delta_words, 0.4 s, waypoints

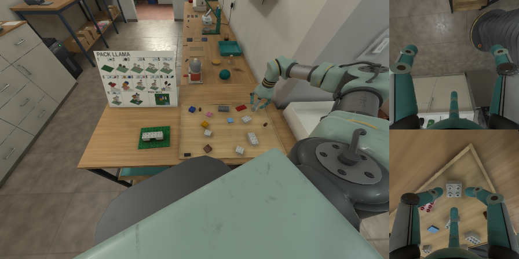R 359 555 538, 0 100 0, 40 0 -92, 49, tips 0 -33 146, 28 16 147, -28 16 146. L -521 272 -35, 0 100 0, 89 0 45, 142, tips 0 82 147, 71 -41 147, -71 -41 147. Base. Head -27 56. Camera 1439, 0 83 56, 100 0 0

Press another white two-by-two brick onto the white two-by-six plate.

R left 1 down 15 tipaway 0 open 1t500500500i500500500m500500500 L right 0 B500500500
